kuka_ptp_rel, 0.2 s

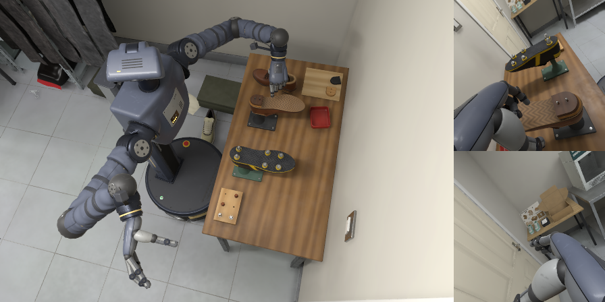R joints 37 103 16 115 -127 98 -47, 394 -559 1443, 94 -19 -29, -22 -97 -6, 96, tips 15 -12 123, 21 106 124, 4 106 125, -13 107 122, -28 104 102. L joints 39 61 -17 112 100 -91 -30, 440 278 1056, -5 -3 -100, -35 94 -1, 41, tips 15 -8 124, 15 -85 125, 6 -43 74, -10 -40 66, -21 -39 59. Torso joints 710. Base. Camera 646 -564 2378, -20 35 -92, 93 36 -7

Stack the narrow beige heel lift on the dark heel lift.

L: PTP_REL {A1 0.61, A2 1.02, A3 0.32, A4 -3.30, A5 -6.34, A6 3.50, A7 2.86}
L: GRIP(41.8)
